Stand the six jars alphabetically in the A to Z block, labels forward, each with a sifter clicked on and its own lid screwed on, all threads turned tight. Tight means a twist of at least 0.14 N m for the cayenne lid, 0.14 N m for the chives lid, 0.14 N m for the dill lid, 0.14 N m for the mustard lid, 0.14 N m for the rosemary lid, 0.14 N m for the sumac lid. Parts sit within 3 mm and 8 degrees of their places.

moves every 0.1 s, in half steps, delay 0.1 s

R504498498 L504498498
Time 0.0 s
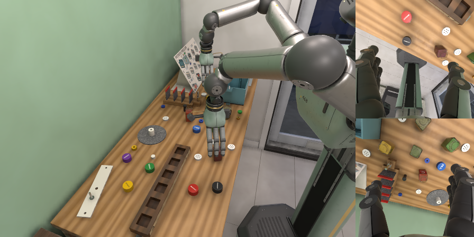C537 R534648539501600500506500400126t500425645i523574647m500574647r477574647e606558548 L528648412499600501495499600126t500576645i523426647m500426647r477426647e566547351

B500497498
B501490492
B502481485
B502471477
B503463470
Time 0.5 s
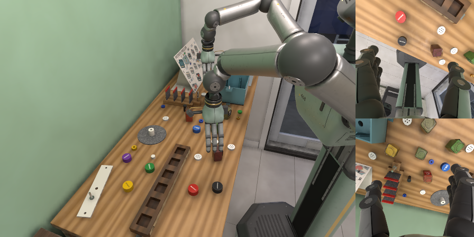C537 R538648547501600500502500400126t500425645i523574647m500574647r477574647e608558553 L527648421500600501498499600126t500576645i523426647m500426647r477426647e564547357

B503455465
R503500505 B503450461
B503445457
L504498498 B503444454
B503442453
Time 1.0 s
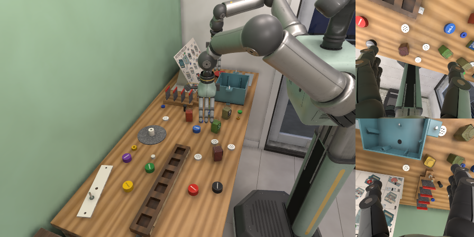C537 R559648595501600499486500401126t500425645i523574647m500574647r477574647e631558590 L527648472500600501514499599126t500576645i523426647m500426647r477426647e553547405

B503443454
B503445456
B503447458
B503453462
B503460467
